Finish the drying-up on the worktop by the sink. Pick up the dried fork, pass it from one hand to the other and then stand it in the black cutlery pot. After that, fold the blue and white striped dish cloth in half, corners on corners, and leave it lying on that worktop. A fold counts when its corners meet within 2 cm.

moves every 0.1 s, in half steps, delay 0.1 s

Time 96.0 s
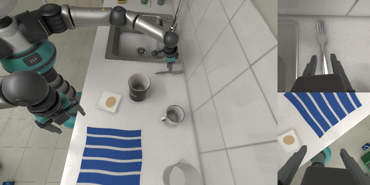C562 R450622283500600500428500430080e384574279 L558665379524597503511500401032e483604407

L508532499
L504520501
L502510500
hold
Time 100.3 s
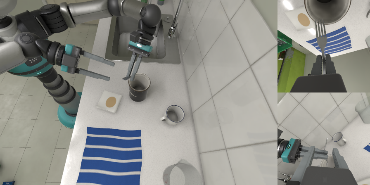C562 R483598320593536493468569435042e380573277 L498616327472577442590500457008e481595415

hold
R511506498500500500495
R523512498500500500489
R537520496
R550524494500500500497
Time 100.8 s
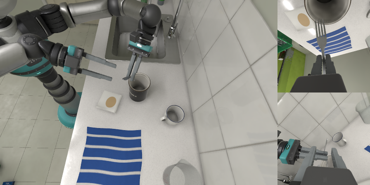C562 R485599320593536493468569435032e382574277 L498616327472577442590500457008e481595415

R552524495
R546522494
R533516496
R521510497
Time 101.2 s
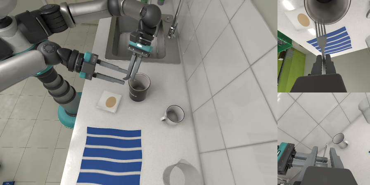C562 R496604319593536493468569435029e389579280 L498616327472577442590500457008e481595415

R510506500
hold
hold
R500498500500500500472
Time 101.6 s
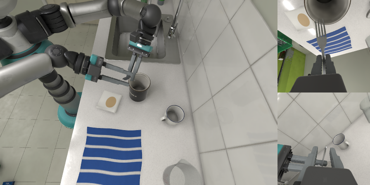C562 R499606319593536493468569435029e391580281 L498616327472577442590500457008e481595415

hold
hold
hold
hold
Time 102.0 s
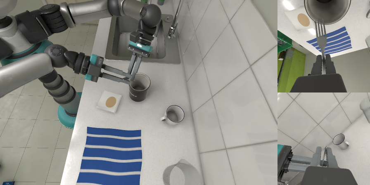C562 R499606319593536493468569435007e391580281 L498616327472577442590500457008e481595415

hold
hold
hold
L500500500500500500528
hold
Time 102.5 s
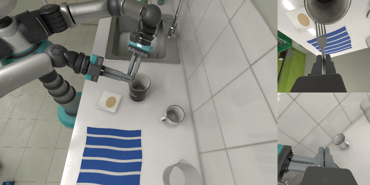C562 R499606319593536493469569435001e391580281 L498616327472577442590500457008e481595415

hold
hold
hold
hold
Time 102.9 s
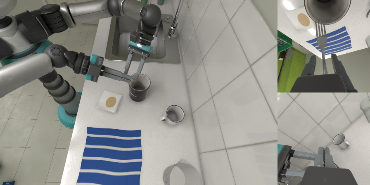C562 R499606319593536493468569435001e391580281 L498616327472577442590500457036e481595415

L503492507
L509478516
L517458531
L526440549e495474503
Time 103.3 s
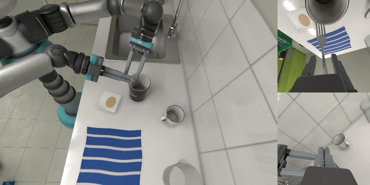C562 R499606319593536493468569435001e391580281 L499613330472576442590500457036e481595415

R501500504498498502500 L538438563e493470505
R505498509494496501500 L551450572
R511498516486492502500 L562470574502500500497
R518496525479486504500 L571488573
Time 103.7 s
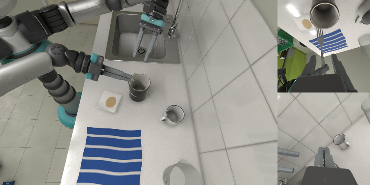C562 R500605320593537494470566431001e391579282 L509601344472576442590500457036e480590416

R521492532475484506500e515466533 L564500564
R521494534470482507500 L547502545
R521494534470482507500 L528502525
R521494534472482507500 L510502510
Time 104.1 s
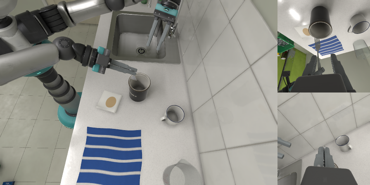C562 R505604327592540498477549416001e395573288 L521600356472576442590500457033e480586409

R523494534473482505500
R523492534471482505500
R521494532470484507500
R521494532470484507500
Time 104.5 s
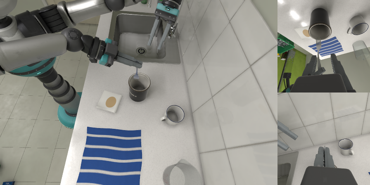C562 R510603334590544501487528405001e399569297 L522600357472577442590500457033e480585408

R521494534473482505500
R521494534473482505500
R518496527477484504500
R511496520483490503500
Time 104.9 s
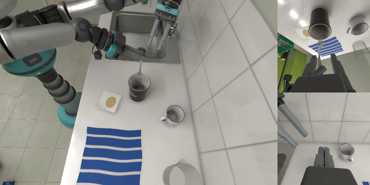C562 R514601341587549503499507400001e403567306 L522600357472577442590500457033e480585408

R507498509489494502500
hold
R500500500
hold
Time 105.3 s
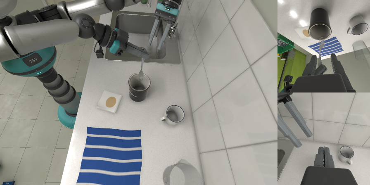C562 R515601343587550503503501400001e405567309 L522600357472577442590500457033e480585408

hold
R500514500
R500532500
R502556500
R502574498
